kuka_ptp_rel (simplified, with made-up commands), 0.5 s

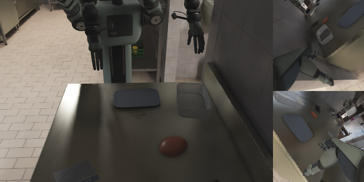R joints 153 24 42 111 48 -10 -10, 516 -152 998, 0 0 -100, 100 0 0, 81, tips 13 -10 103, 18 89 104, 3 90 105, -11 90 102. L joints 160 -17 -42 116 -44 -14 -1, 482 289 1013, 0 0 -100, -100 0 0, 81, tips 13 10 103, 18 -89 104, 3 -89 105, -11 -90 102. Torso joints 620. Camera 1465 -193 1471, -81 18 -55, 21 98 0

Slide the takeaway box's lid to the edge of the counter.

R: GRIP(24.3)
R: SET_thumb({thumb_x 27.2, thumb_y 91.9, thumb_z -41.2})
R: SET_index({index_x 4.3, index_y 25.9, index_z -19.2})
R: SET_middle({middle_x -0.1, middle_y 35.8, middle_z -17.4})
R: SET_ring({ring_x -3.8, ring_y 28.9, ring_z -16.8})
